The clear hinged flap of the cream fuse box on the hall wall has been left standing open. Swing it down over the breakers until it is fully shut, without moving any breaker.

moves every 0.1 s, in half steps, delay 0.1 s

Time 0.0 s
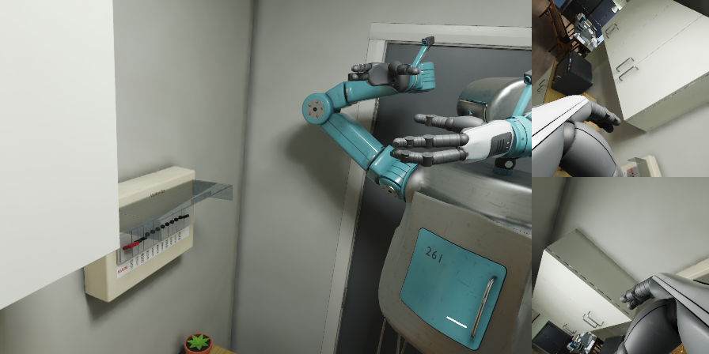C516 R563494441478501402403509522096t515488623i521606624m504606625e546522519 L562518391418503557553470579096t515512623i521394624m504394625e605548326

hold
R494504499504502500500
R487508500509502500500e504504511
R473516501517504497500e510508522
R462522502526508497500e514508526
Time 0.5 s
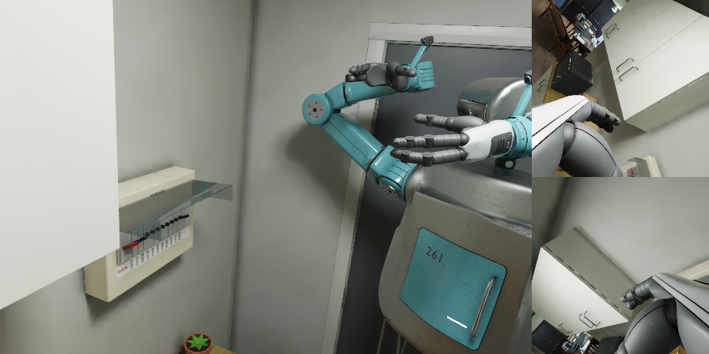C516 R561496441477506403403508523096t515488623i521606624m504606625e546523520 L563518391418503557553470579096t515512623i521394624m504394625e605548326

R453528500532510497500e517506525
R447532500535510496500e513504519
R446534497535510496500e502502505
R446534497537510497500e502498501
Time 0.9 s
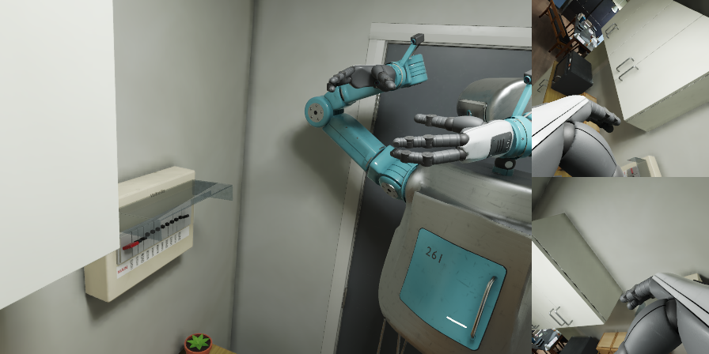C516 R551503441471528409405504531096t515488623i521606624m504606625e549524525 L563518391418503557553470579096t515512623i521394624m504394625e605548326

R446536497537510497500e500496496
R448536498535512496500e498492490
R450536494536512495500e499488488
R448536493537510495500e501484487
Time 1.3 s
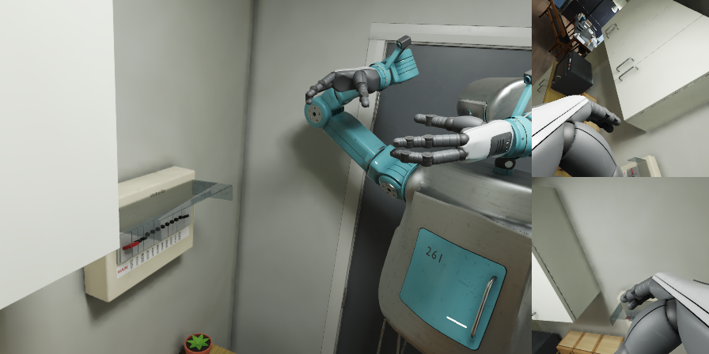C516 R540511441466551421408497539096t515488623i521606624m504606625e549523524 L562518391418503557553470579096t515512623i521394624m504394625e605548326

R448538493537510497500e501484487
R448540493537510497500e498484481
R448542493535510496500e496484476
R447542491535510496500e497482474
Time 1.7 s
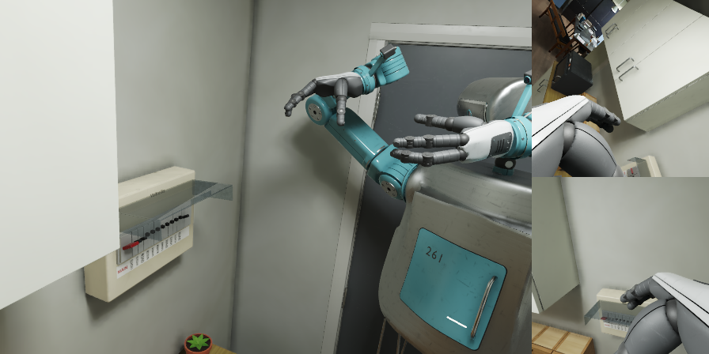C516 R529520440462571441411489543096t515488623i521606624m504606625e549520521 L562518391418503557553470579096t515512623i521394624m504394625e605548326

R447544491537510497500e500478471
R447546491537510497500e500476467
R446548488537510497500e497476463
R442550486535510496500e496476456
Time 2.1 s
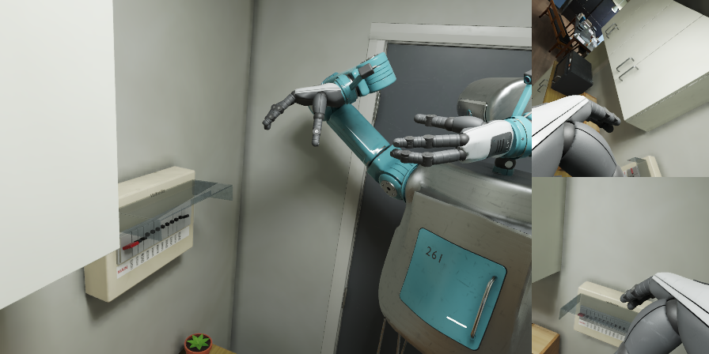C516 R517530439461585464413479545096t515488623i521606624m504606625e548516515 L562518391418503557553470579096t515512623i521394624m504394625e605548326

R440554487535510496500e492482452
R435558487537510497500e494480446
R431564488536510499500e486488440
R425568485534510498500e475504435
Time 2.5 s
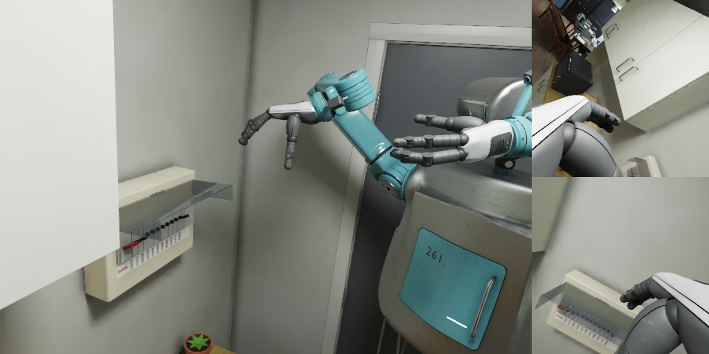C516 R504542437461592491416469545096t515488623i521606624m504606625e547511505 L562518391418503557553469579096t515512623i521394624m504394625e605548326

R421572485528508497500e468518436
R418570486523506498500
R419566489518504500500
R422564492512502499500
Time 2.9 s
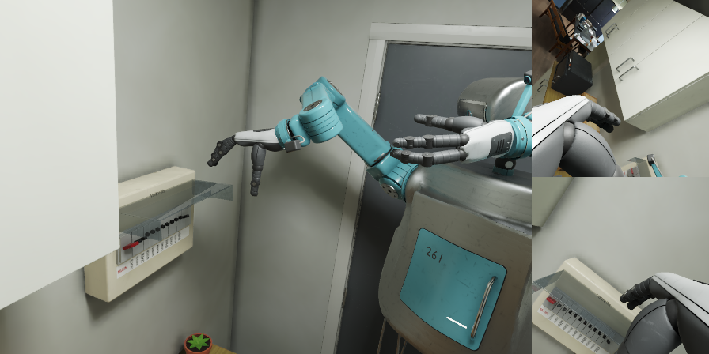C516 R487557435463592512418462543096t515488623i521606624m504606625e542514492 L562518391418503557553469579096t515512623i521394624m504394625e605548326

R435552494504500500500e471540478
R453536498
R472520498
R489508499
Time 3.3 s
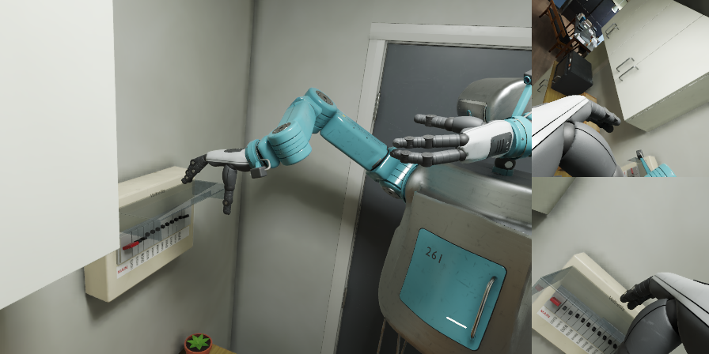C516 R475566434464592516418460542096t515488623i521606624m504606625e536521486 L562518391418503557553469579096t515512623i521394624m504394625e605548326

hold
hold
hold
R501516498
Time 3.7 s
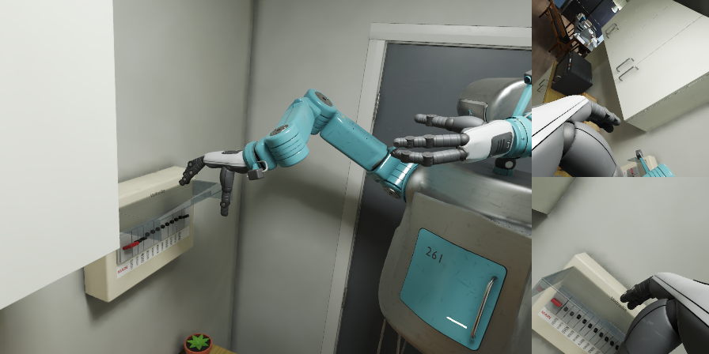C516 R475567434463592515418460541096t515488623i521606624m504606625e535522485 L563518391418503557553470579096t515512623i521394624m504394625e605548326

R504536497502500501500
R508552493
R514560489503500504500
R519574487506500511500
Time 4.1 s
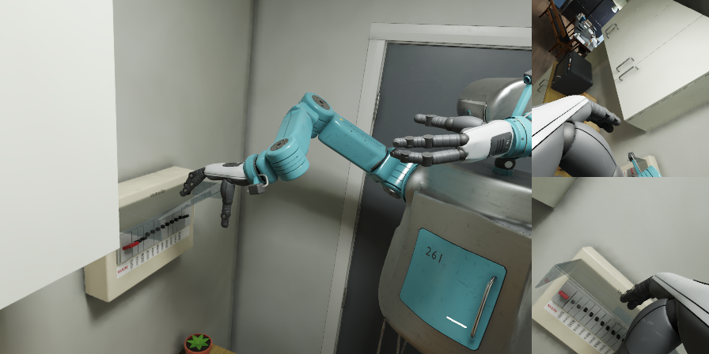C516 R476575433463591516418459541096t515488623i521606624m504606625e534524484 L562518391418503557553470579096t515512623i521394624m504394625e605548326

R523588489509500518500
R517602492510500520500
R504608497510498522500
R487610505511498523500
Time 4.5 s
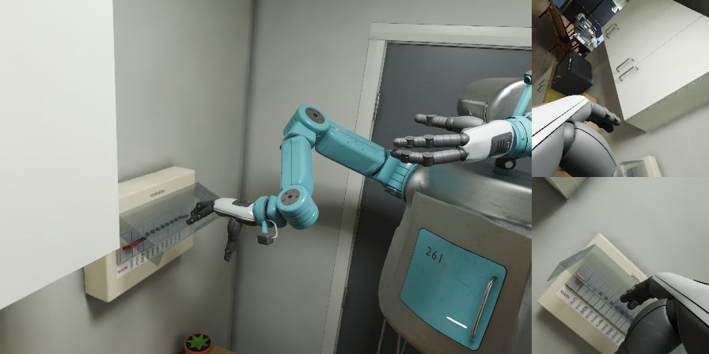C516 R479594431451585522424447538096t515488623i521606624m504606625e531532477 L563518391418503557553470579096t515512623i521394624m504394625e605548326

R472606513511500523500
R463592518510500520500
R458578520509500518500
R459558521508500515500
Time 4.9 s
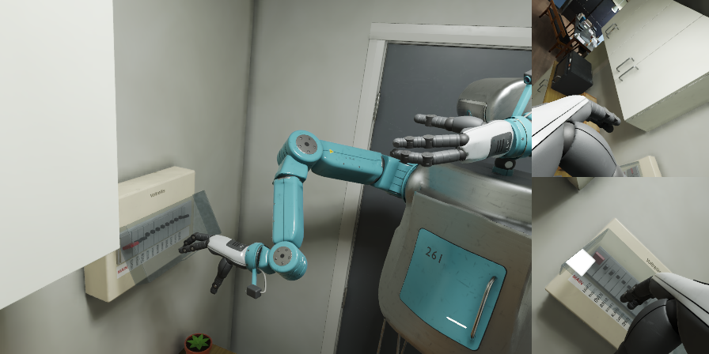C516 R472614434439574528434433533096t515488623i521606624m504606625e527547468 L562518391418503557553469579096t515512623i521394624m504394625e605548326

R465542519506500511500
R471528515505500509500
R474522512504500506500
R478514510503498504500
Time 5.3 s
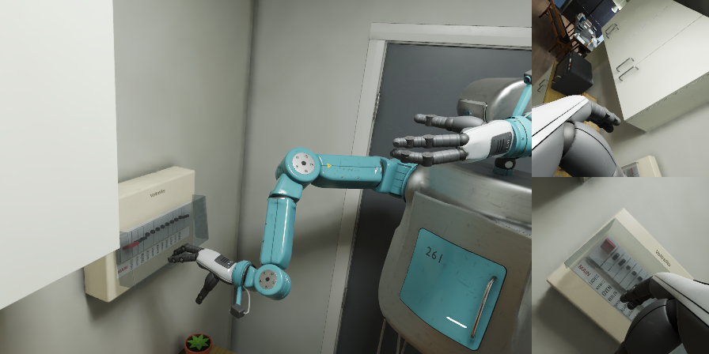C516 R465622438433567531440426530096t515488623i521606624m504606625e527557465 L562518391418503557553470579096t515512623i521394624m504394625e605548326

R478508510501498503500
R477502511
R474502512e496510514
R471502515m500503500e494510517
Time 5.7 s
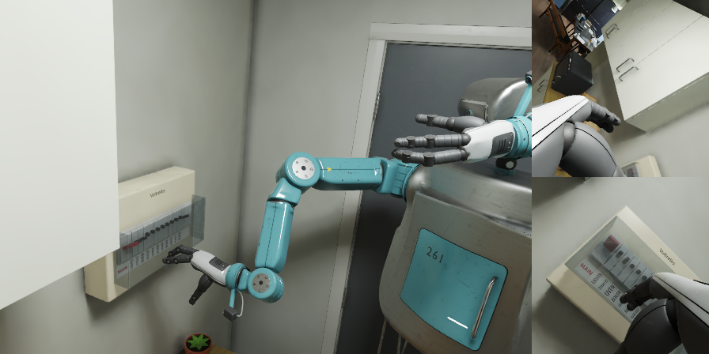C516 R462623439431565531441424529096t515488623i521603625m504603626e527559464 L563518391418502557553470579096t515512623i521394624m504394625e605548326

R465504519i501504499m501505500e496512518 Le499500502
R465506519m501506499e497504516
Ri502508497m501509499e498500510
Ri502510497m501511499
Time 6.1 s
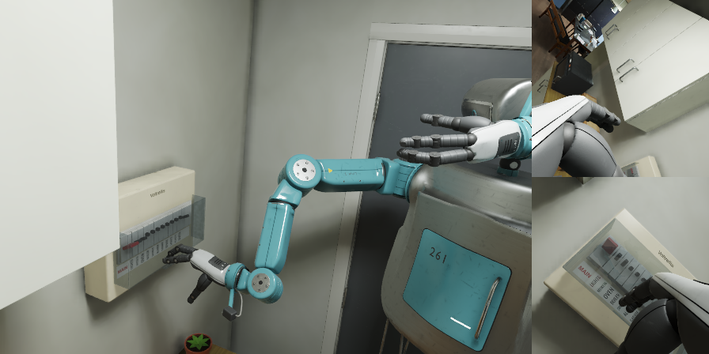C516 R461623439429563531443423528096t515488623i520599626m504600626e527562466 L565518390418502557554470579096t515512623i521394624m504394625e605548326

R467508518i503512496m501512498
Ri503513495m501513498
R475508515i503514495m501514498
R489506508i504514495m501514498
